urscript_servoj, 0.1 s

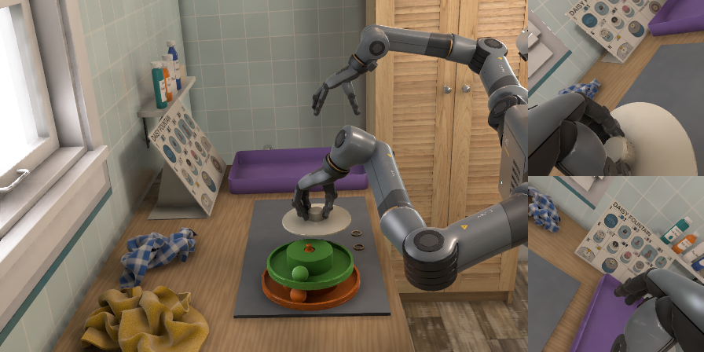R joints 44 107 -29 97 -79 64 -167, 546 -338 277, 3 -4 -100, 100 -1 3, 96, tips 17 -13 122, 29 106 123, 6 107 125, -18 107 121. L joints 65 46 -55 116 50 -84 58, 575 52 135, -1 -1 -100, -95 32 1, 28, tips 16 -26 123, 26 -70 125, 6 -71 125, -14 -63 121. Torso joints 593. Camera 438 1360 776, 18 -91 -38, -98 -17 -7
servoj([0.7632, 1.8761, -0.5018, 1.6885, -1.3721, 1.1160, -2.9150]) # right
rq_move(0) # right
set_thumb([0.017, -0.013, 0.122]) # right
set_index([0.029, 0.106, 0.123]) # right
set_middle([0.006, 0.107, 0.125]) # right
set_ring([-0.018, 0.107, 0.121]) # right
servoj([1.1314, 0.7983, -0.9521, 2.0236, 0.8813, -1.4719, 1.0089]) # left
rq_move(180) # left
set_thumb([0.016, -0.026, 0.123]) # left
set_index([0.026, -0.070, 0.125]) # left
set_middle([0.006, -0.071, 0.125]) # left
set_ring([-0.014, -0.063, 0.121]) # left
set_torso([0.593])

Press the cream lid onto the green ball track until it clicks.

servoj([0.7604, 1.8720, -0.5006, 1.6819, -1.3762, 1.1237, -2.9090]) # right
servoj([1.0871, 0.9246, -0.8786, 2.0699, 0.9582, -1.4482, 0.9299]) # left
rq_move(220) # left
set_thumb([0.022, -0.060, 0.109]) # left
set_index([0.024, -0.047, 0.117]) # left
set_middle([0.006, -0.058, 0.120]) # left
